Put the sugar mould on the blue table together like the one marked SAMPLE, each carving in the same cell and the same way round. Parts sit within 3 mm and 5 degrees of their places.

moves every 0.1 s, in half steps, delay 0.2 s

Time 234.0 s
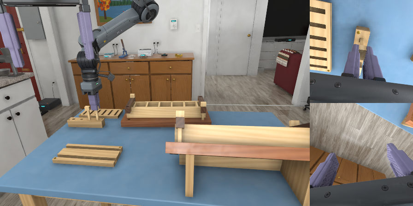C521 R459512329500600500589500546094e410391301 L429583448499600500485500401013e490481482

L544418501500498498500
L584430497500496498500
L610442494500494498500e618444476
L616452493500494498500e637446448
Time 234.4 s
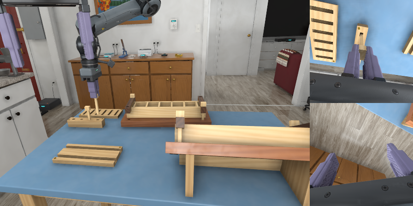C521 R458512329500600500589500547094e410391301 L433567448499600500486500401013e494474485

L610468494500496498500
L594488496500496500500
L555508498500496500500
L522520498
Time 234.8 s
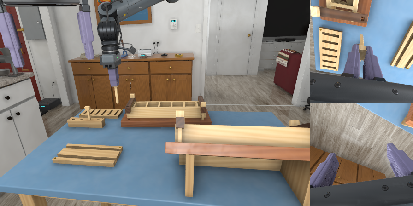C521 R459512329500600500589500546094e410391301 L457557448500600500489500401013e521461476

L504518501
hold
hold
hold
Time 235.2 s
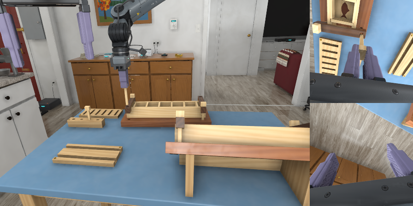C521 R459512329500600500589500547094e410391301 L465559447500600500491500400013e529457471

L500502500
L500506500
L500510500
L500512500
L500512500
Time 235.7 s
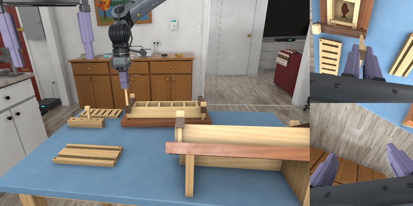C521 R459512329500600500589500546094e410391301 L465560448500600500491500400013e529457471

L500510500
L500506500
hold
hold
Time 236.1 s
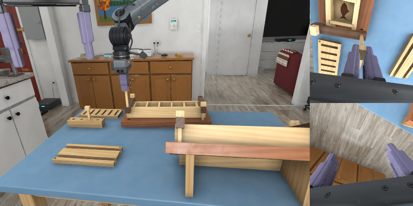C521 R459512329500600500589500546094e410391301 L465563448500600500491500400013e529458471

L500512500
L498528500
L498548500
L500560498
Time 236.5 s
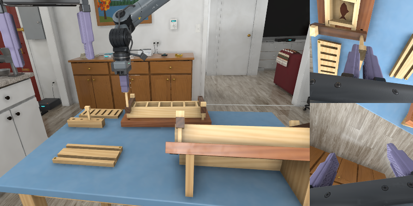C521 R459512329500600500589500546094e410391301 L465565448500600500491500400013e529459471

L500552498
L500534500
L500522502
L500516500
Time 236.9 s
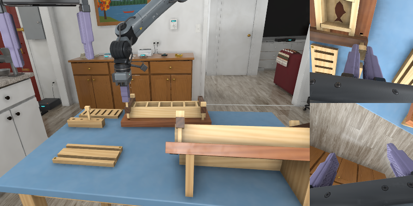C521 R459512329500600500589500546094e410391301 L464576448500600500491500400013e526464471

L500516500
L500518500
L500512500
L500504500
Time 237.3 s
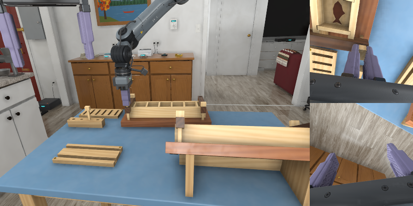C521 R459512329500600500589500546094e410391301 L465580448500600500491500400013e525466471

hold
hold
L500500500
hold
hold
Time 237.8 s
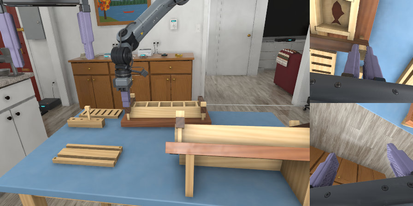C521 R459512329500600500589500546094e410391301 L465581448500600500491500400013e524467471

hold
L500500500500500500513
hold
hold
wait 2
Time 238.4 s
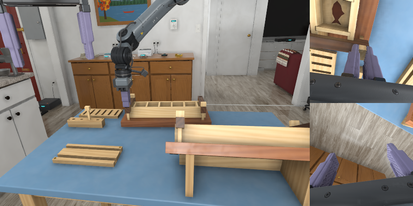C521 R459512329500600500589500546094e410391301 L465581448500600500491500400019e524467471

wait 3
L500490500
L496478501500500500506
L476470502
L447472503500502500500
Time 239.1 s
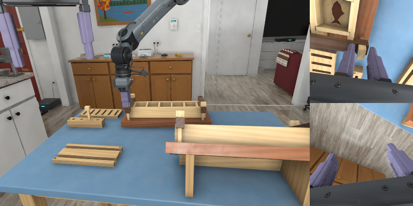C521 R459512329500600500589500546094e410391301 L464580447500600500491500400026e525466471

L413486506500504500500
L387500509
L376508509500504498500
L380508508500506498500
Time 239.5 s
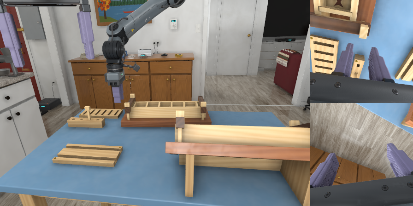C521 R459512329500600500589500546094e410391301 L454575448500600500490500401032e517470475

L396506506
L417506505500504500500
L443504504
L466502503
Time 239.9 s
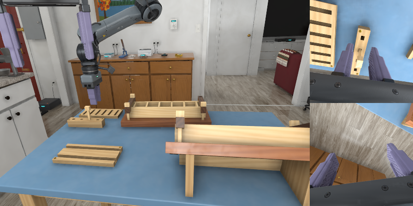C521 R459512329500600500589500546094e410391301 L428577449500600500487500401032e490482481

L484500502
hold
hold
hold
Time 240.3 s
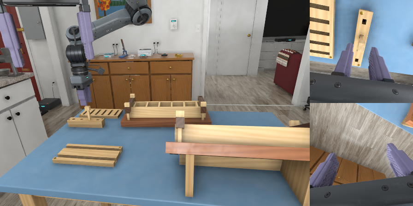C521 R459512329500600500589500546094e410391301 L419577450500600500485500401032e482484482

L502512500
L502526500500500502500
L502530500
L502528500502500500468
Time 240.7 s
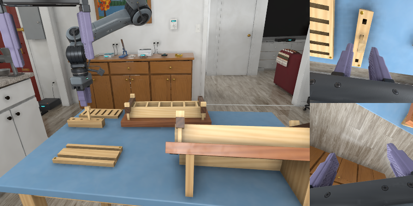C521 R459512329500600500589500546094e410391301 L419579450500600500485500401032e482484481

L500518498
hold
L500500502
hold
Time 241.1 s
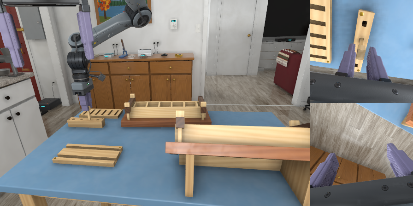C521 R459512329500600500589500546094e410391301 L419584449500600500485500401017e482486480

hold
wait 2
L500488500
L500474500
L500452500
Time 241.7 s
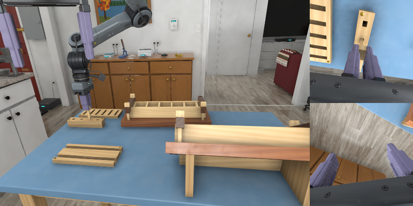C521 R459512329500600500589500546094e410391301 L419584450500600500485500401013e482486480

L508432500
L541428506500500500500
L580436513
L607448514e616448493
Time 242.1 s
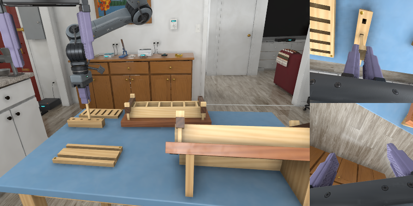C521 R459512329500600500589500546094e410391301 L420574450499600501485500401013e483482482

L619458513498498499500e632440476
L623462514e637428463
L622464516500498500500
L626476515
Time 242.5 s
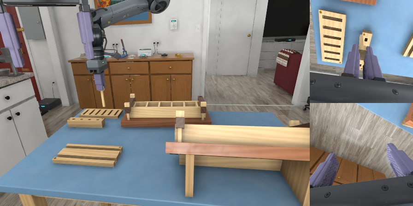C521 R459512329500600500589500546094e410391301 L441561453500600500486500401013e506471482

L628490515500498500500
L626496517
L626498517500498500500
L628500517
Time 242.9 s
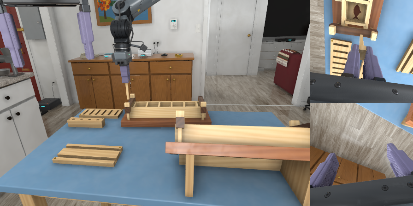C521 R459512329500600500589500546094e411391301 L469556457500600500487500401013e534451468

L628500517500498500500
L628500517500498500500
L628498517
L626498515500498500500
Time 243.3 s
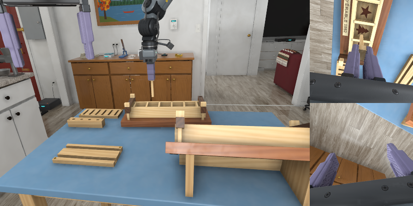C521 R459512329500600500589500547094e411391301 L497556461500600500488500401013e548431450

L626500517
L626500515500498500500
L621500514
L602504513501498498500
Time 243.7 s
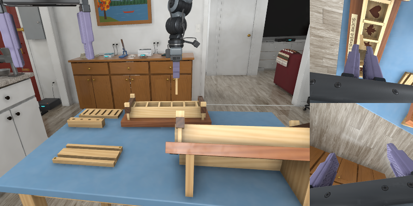C521 R459512329500600500589500547094e411391301 L525556466500600500490500401013e551420440

L579510511
L547516506
L519520503
L504514501
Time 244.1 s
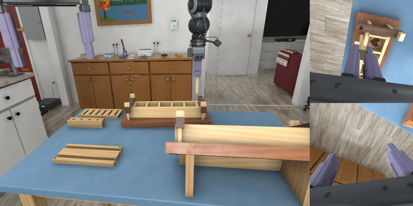C521 R459512329500600500589500546094e411391301 L547557469500600500491500400013e551418439

hold
hold
hold
L498502500
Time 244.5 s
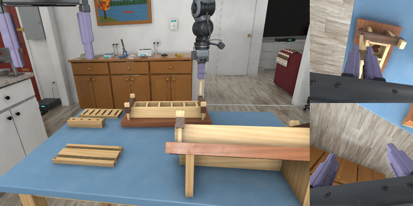C521 R459512329500600500589500546094e411391301 L550559470501600500491500400013e551420440

L500506500
L500510500
L500510500
L500510498
L501510498
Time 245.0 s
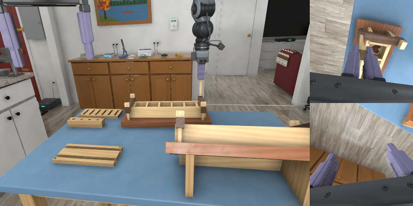C521 R459512329500600500589500546094e411391301 L550561470500600500491500400013e550421441

L502508500
hold
hold
L498512500
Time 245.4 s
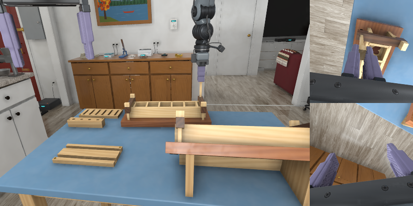C521 R459512329500600500589500546094e411391301 L550563469501600500491500400013e550422442

L498528500
L498548500
L498560500
L496552501
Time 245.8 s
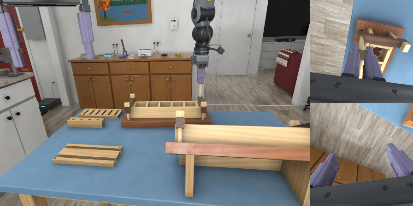C521 R459512329500600500589500546094e411391301 L550566470500600500491500400013e550425444

L500536500500500500500
L502522500
L500516500
L500518500
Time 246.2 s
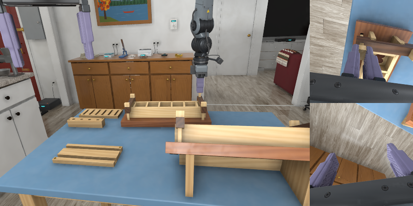C521 R459512329500600500589500546094e411391301 L550577470500600500491500400013e548434450

L498520500
L498512500
hold
hold
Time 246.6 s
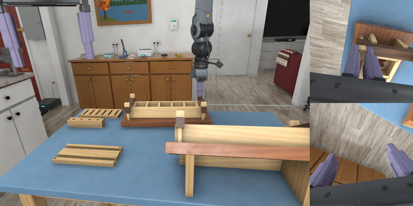C521 R459512329500600500589500546094e411391301 L550581470501600500491500400013e547437452

L500502498500500502513
hold
hold
hold
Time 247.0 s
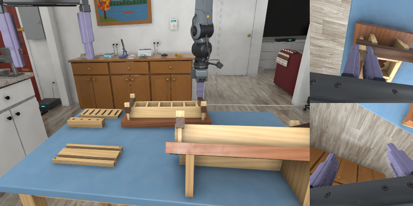C521 R459512329500600500589500546094e411391301 L550581470500600500491500400013e546437452

hold
L500500500
hold
hold
L500484500
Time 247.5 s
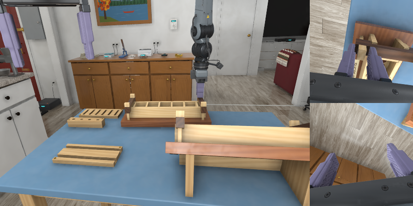C521 R459512329500600500589500547094e411391301 L550581469500600500491500400026e546438452

L500464500500500500540
L502434501500500500540
L500408500500500500540
L500396500500500500540e516422434
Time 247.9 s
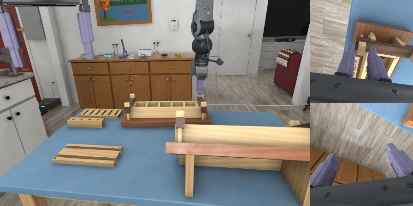C521 R459512329500600500589500546094e411391301 L550576469500600500491500400026e548434450

L500400500498500500539e509430438
L500426500e504450451
L500454500e501470471
L498480500e499486490
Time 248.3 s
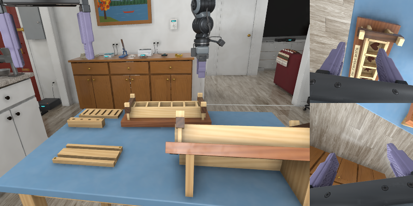C521 R459512329500600500589500546094e410391301 L550554470500600500491500400067e551418438

L500494500
hold
hold
hold
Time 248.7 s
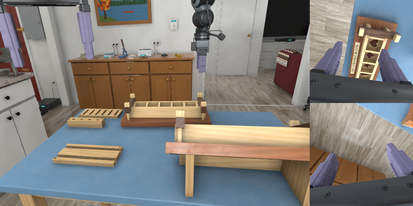C521 R459512329500600500589500546094e410391301 L550550470500600499491499400070e551414434

hold
hold
hold
hold
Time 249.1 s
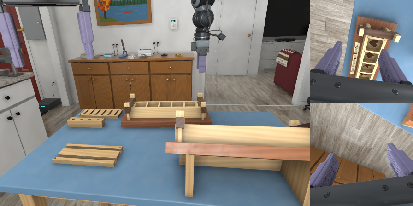C521 R459512329500600500589500546094e410391301 L550550470500600499491499400070e551414434

hold
hold
hold
hold
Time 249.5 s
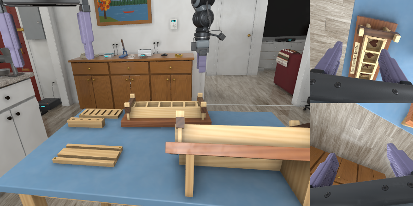C521 R459512329500600500589500546094e410391301 L550550470500600499491499400070e551414434

done
